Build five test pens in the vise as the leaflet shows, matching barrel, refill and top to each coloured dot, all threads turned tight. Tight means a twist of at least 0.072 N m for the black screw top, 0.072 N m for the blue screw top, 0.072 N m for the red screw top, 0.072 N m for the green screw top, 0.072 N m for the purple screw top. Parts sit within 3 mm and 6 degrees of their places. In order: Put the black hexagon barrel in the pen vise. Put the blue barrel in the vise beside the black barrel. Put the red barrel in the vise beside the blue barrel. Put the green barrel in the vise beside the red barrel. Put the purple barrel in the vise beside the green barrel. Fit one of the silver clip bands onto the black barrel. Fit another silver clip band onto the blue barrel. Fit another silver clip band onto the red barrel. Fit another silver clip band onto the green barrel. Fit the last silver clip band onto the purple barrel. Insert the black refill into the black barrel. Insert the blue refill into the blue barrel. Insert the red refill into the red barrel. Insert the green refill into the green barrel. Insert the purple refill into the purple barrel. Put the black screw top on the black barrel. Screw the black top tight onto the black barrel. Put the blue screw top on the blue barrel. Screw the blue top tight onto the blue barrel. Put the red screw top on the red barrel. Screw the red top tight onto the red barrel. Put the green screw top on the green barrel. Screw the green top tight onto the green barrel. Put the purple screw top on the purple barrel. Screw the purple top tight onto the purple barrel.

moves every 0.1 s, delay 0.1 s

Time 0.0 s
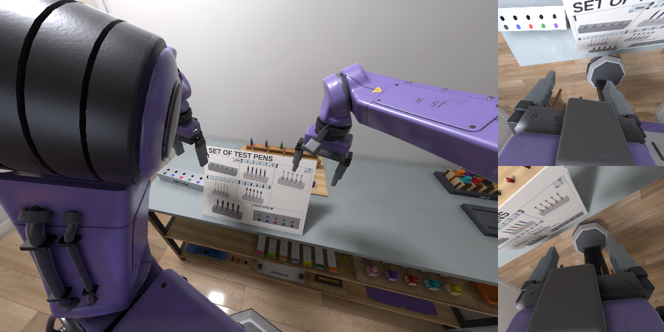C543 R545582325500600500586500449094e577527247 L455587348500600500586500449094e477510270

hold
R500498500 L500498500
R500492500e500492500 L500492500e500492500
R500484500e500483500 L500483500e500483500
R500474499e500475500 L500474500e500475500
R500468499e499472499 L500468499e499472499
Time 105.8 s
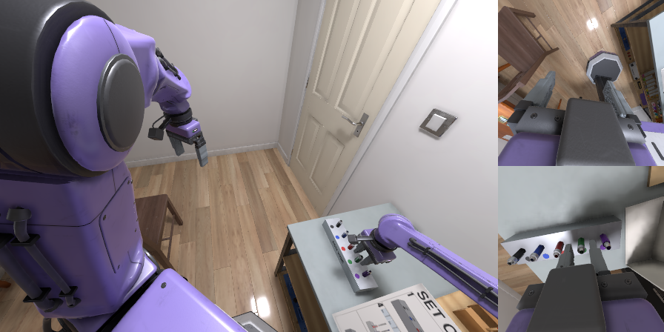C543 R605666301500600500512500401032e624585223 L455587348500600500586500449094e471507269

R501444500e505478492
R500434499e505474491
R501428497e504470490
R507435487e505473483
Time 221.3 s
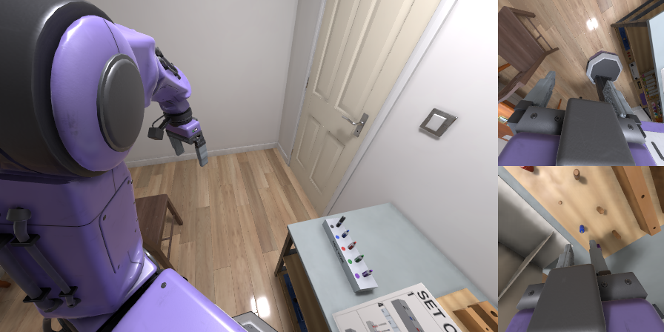C543 R657661184500600501597500476032e599565140 L455587348500600500586500449094e471507270

R500545500499488499500
R499527501500492499500
hold
R499503501500499500500
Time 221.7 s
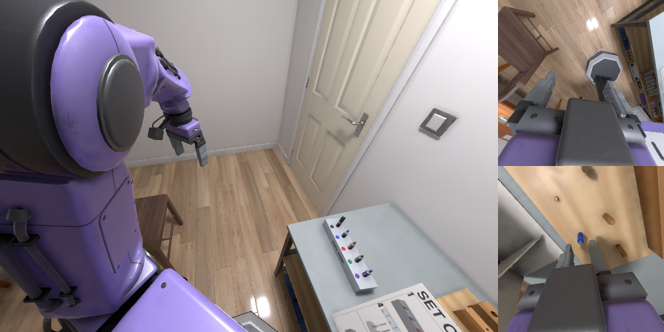C543 R657673184500600500599500487032e603568142 L455587348500600500586500449094e471507269

hold
hold
hold
R500510500
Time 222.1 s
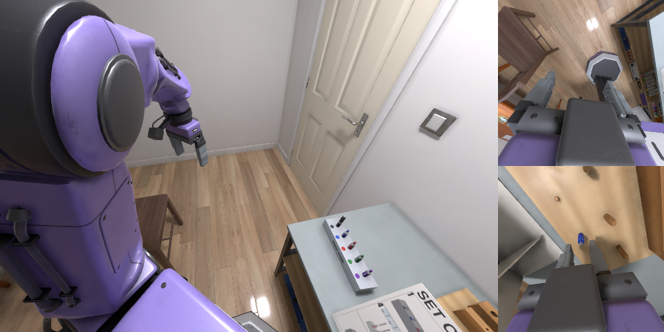C543 R657673184500600500599500487032e604569143 L455587348500600500586500449094e471507269

R500520500
R500528500
R501526501
R500518500
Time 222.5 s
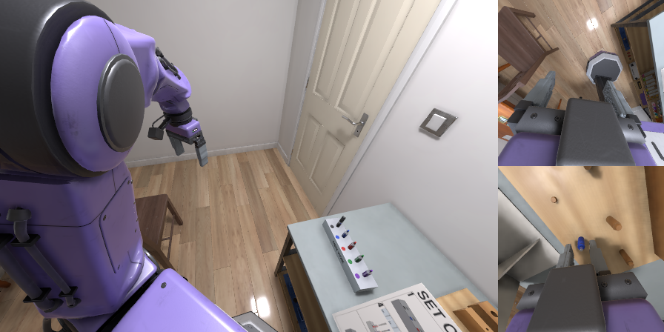C543 R657681184500600500599500487032e607571145 L455587348500600500586500449094e471507269

hold
hold
hold
hold
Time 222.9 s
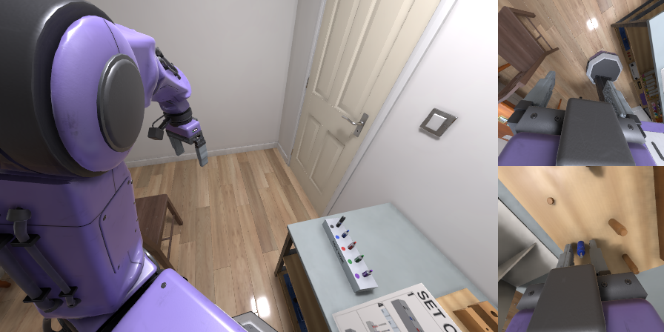C543 R657683184500600500599500487032e608572146 L455587348500600500586500449094e471507270

hold
R501500500500500500468
hold
hold
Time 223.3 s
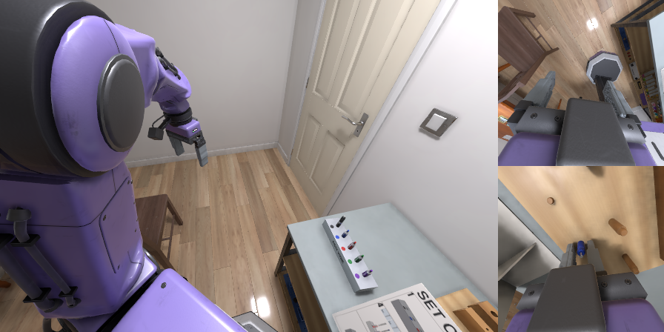C543 R657683184500600500599500487014e608572146 L455587348500600500586500449094e471507269

hold
R499493501500498500500
R499480501500494500500
R500466501500481500500
R500456500500463500500
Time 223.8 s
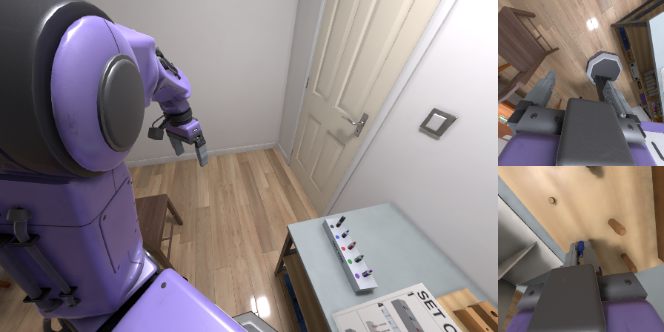C543 R657680184500600500600500491014e605570144 L455587348500600500586500449094e471507269

R500452500500447500500
R500450500500438500500
R499450503500435501500
R498450508500435501500
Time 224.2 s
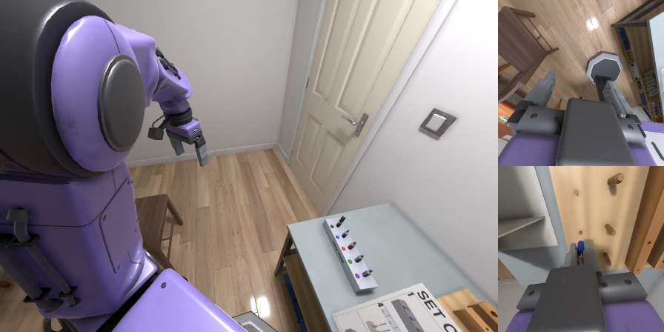C543 R657664185501600500588499547014e598568138 L455587348500600500586500449094e471507270

R495457522500441501500
R492468540500453500500
R489481557500467500500
R487491567500479500500
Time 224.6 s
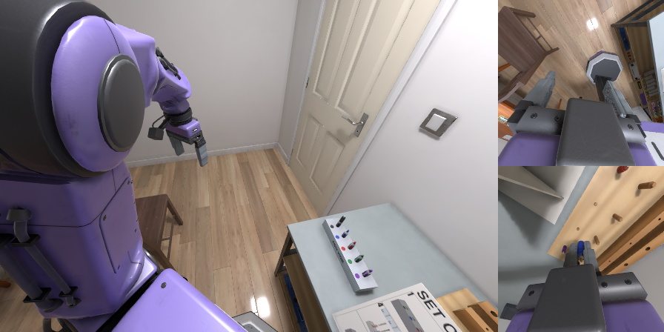C543 R655650193500600500542500591014e599568139 L455587348500600500586500449094e471507270

R486497570500487500500
R486499570500490500500
R485500569500491500500
R485499569501491500500
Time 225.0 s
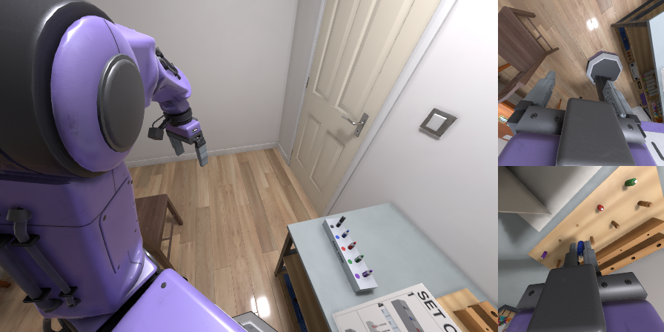C543 R651649215500600499526501597014e610572148 L455587348500600500586500449094e471507269

R485500569501491500500
R485500569501491500500
R484500569500489500500
R482500568500487500500
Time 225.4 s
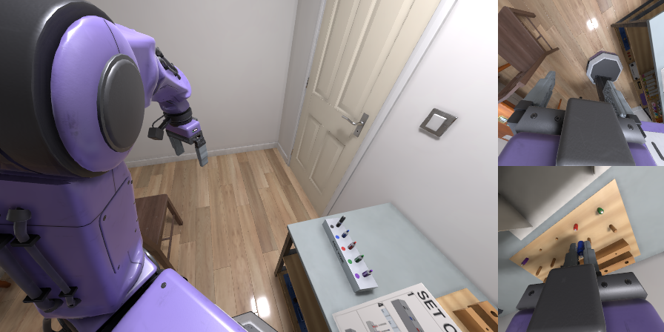C543 R646649239500600500516500599014e621577163 L455587348500600500586500449094e471507269

R478500568500483500500
R475500566501480500500
R472500565501476500500
R469500563501473500500e509515555
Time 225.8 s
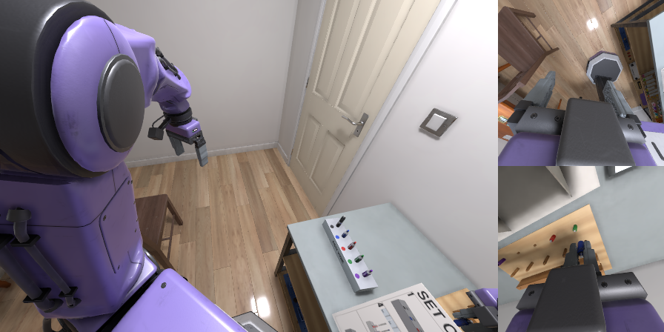C543 R639649261500600499496501600014e627581182 L455587348500600500586500449094e471507269

R467500562501470500500
R465501561501468500500
R465501561501467500500
R464501561501466499500
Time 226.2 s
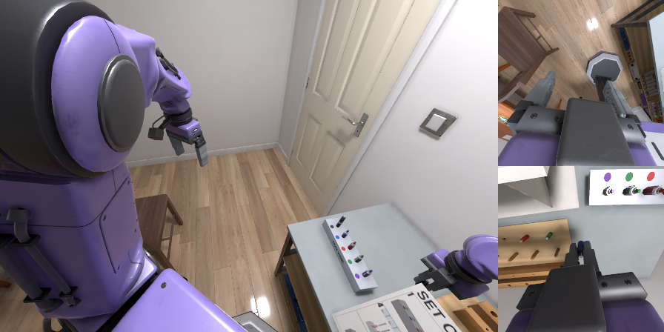C543 R628649282499600500462500593014e628586201 L455587348500600500586500449094e471507269

R464501561501466499500e489510560
R464501561501466499500e484511561
R465500561501467500500e479511560
R465500561501467500500e474508560
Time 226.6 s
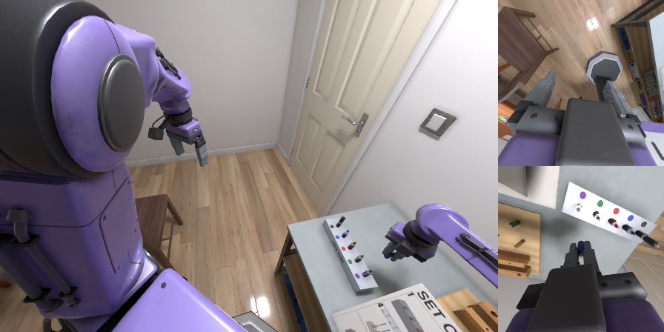C543 R616649302500600499430500571014e624589222 L455587348500600500586500449094e471507269

R467503558501464500500e470509556
R469509552501458500500e467512552
R477514539501457500500
R487518522501460500500
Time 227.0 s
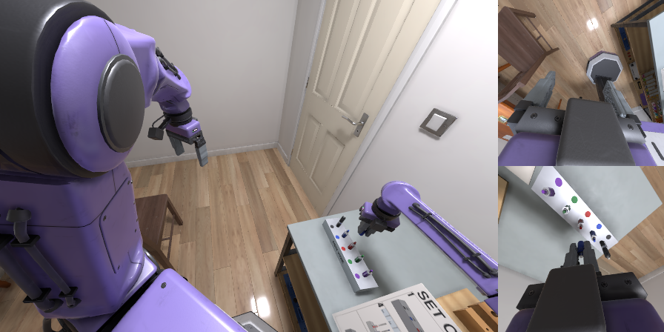C543 R605651321499600499406500535014e613592240 L455587348500600500586500449094e471507269

R496516509501471500500
hold
hold
hold
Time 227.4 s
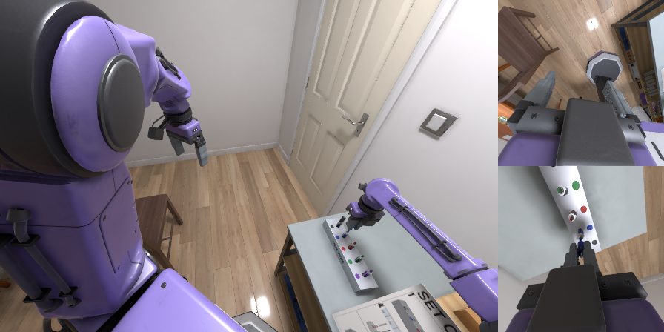C543 R602656325500600500400500504014e611594242 L455587348500600500586500449094e471507269

hold
hold
R500507499
R500513499500499500500
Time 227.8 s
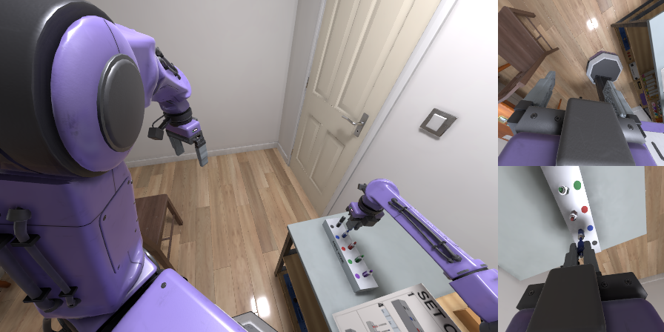C543 R602656325500600500400500504014e611594242 L455587348500600500586500449094e471507269

R500518499
R500516500e497509499
R500511500e498507498
R500506500e498506500
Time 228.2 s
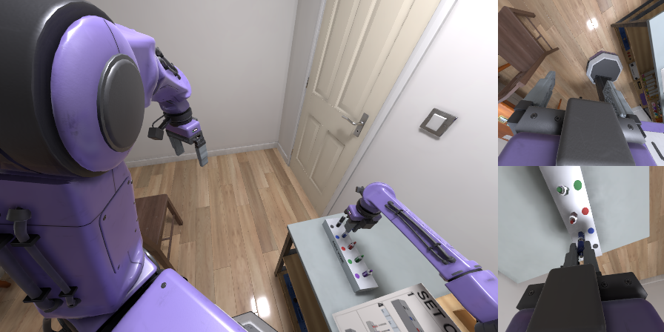C543 R602661325500600500400500503014e610597242 L455587348500600500586500449094e471507269

hold
hold
hold
R500502500500522500500
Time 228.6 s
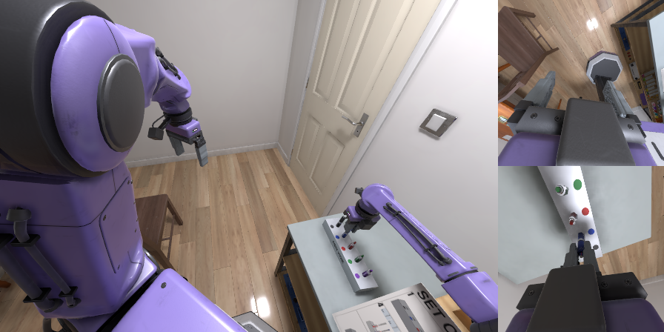C543 R602661325500600500400500503014e610598242 L455587348500600500586500449094e471507270

R500502500500544500500e501497500
R501502500500562500500
R501502500500567500500e501496500
R501502500500568500500
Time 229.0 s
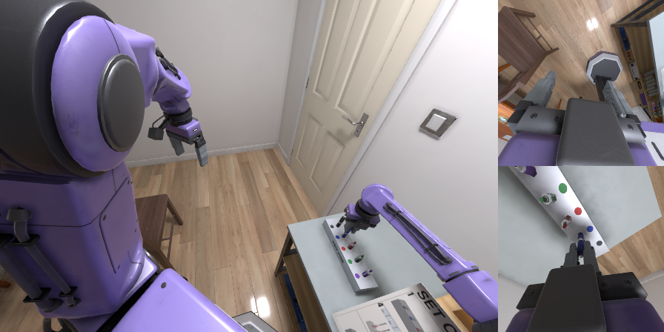C543 R602661325500600500412500548014e610596243 L455587348500600500586500449094e471507270

R500502500500568500500e501497500
R500502500500568500500
R500502500500568500500
R500502500500568500500e501494501
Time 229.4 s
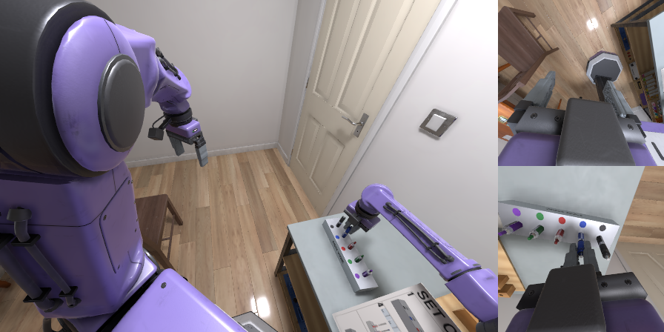C543 R602661325500600500471500596014e611594243 L455587348500600500586500449094e471507270

R500502500500568500500
R500502500500568500500e501496499
R500502500500568500500
R500502500500568500500e501494499
